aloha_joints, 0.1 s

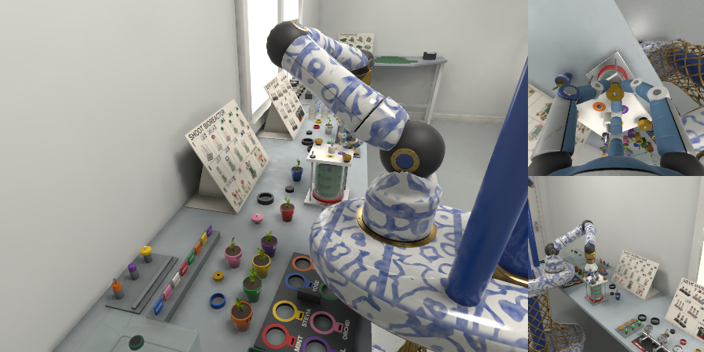R joints 7 59 -85 114 63 73 122, 242 -371 197, 1 -1 -100, -54 84 -1, 21, tips 0 -19 146, 14 8 146, -17 11 146. Torso joints 593. Base. Camera 60 607 602, 40 -78 -48, -89 -45 -2
[0.119, 1.029, -1.475, 1.985, 1.105, 1.282, 2.129, 0.15, 0.000, -0.019, 0.146, 0.014, 0.008, 0.146, -0.017, 0.011, 0.146, 0.593, 0.000, 0.000, 0.000]

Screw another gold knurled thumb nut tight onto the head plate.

[0.118, 1.030, -1.475, 1.985, 1.105, 1.282, 2.129, 0.18, 0.000, -0.022, 0.146, 0.016, 0.010, 0.147, -0.019, 0.013, 0.147, 0.593, 0.000, 0.000, 0.000]
